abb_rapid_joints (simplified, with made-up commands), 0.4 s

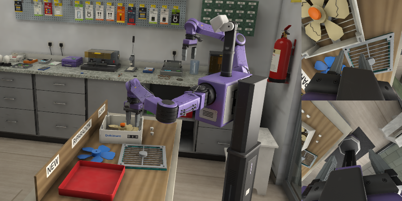R joints 154 34 65 94 96 128 -172, 408 -119 450, 0 0 -100, 0 -100 0, 94. L joints 92 101 93 126 -49 -116 -14, 367 437 149, -1 0 -100, -98 -21 1, 44. Torso joints 720. Base. Camera -708 1564 787, 62 -73 -31, -75 -66 5
T_ROB_R: MoveAbsJ [154.2,34.0,65.2,93.9,95.9,127.9,-171.6], v10, fine, tool0;
T_ROB_R: g_MoveTo 94.0;
T_ROB_L: MoveAbsJ [92.0,100.8,93.1,125.7,-49.3,-116.3,-14.0], v10, fine, tool0;
T_ROB_L: g_MoveTo 44.3;
Set_torso [719.8];
Set_base [0.0,0.0,0.0];

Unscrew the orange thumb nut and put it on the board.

T_ROB_L: MoveAbsJ [95.7,86.5,89.6,115.8,-49.6,-115.9,-66.6], v200, fine, tool0;
